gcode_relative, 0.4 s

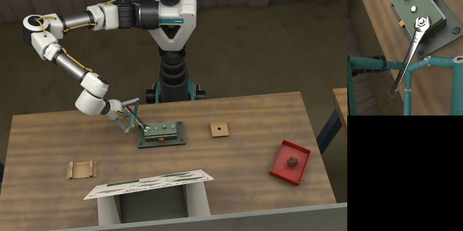R 461 -133 43, -31 51 -80, 44 -67 -60, 6, tips 0 -9 166, 5 8 162, -4 9 162. Base. Camera 1315 82 1423, -53 -4 -85, -5 100 -2

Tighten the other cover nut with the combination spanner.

G91 G1 X-6.0 Y15.9 Z0.0 A-0.2 B-0.2 C-11.7 S0.0
